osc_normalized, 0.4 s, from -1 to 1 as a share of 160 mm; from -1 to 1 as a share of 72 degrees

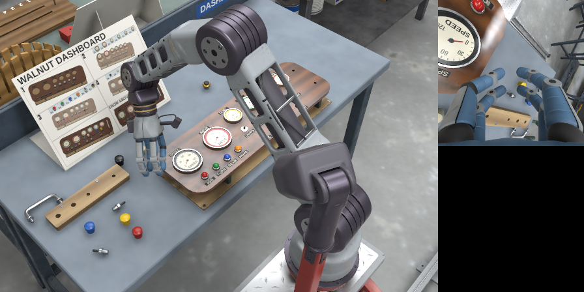R 735 111 119, -42 29 -86, -50 72 48, 19, tips 18 -17 147, 18 17 147, -18 18 146, -18 -17 147. Base. Camera 0 625 1184, 46 -48 -74, -72 -69 0

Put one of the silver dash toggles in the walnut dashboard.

[0.169, 0.297, -0.180, -0.032, -0.216, 0.410, 0.70, 0.000, 0.000, 0.000, 0.000, 0.000, 0.000, 0.000, -0.006, -0.001, 0.000, 0.000, 0.000, 0.000, 0.000, 0.000]
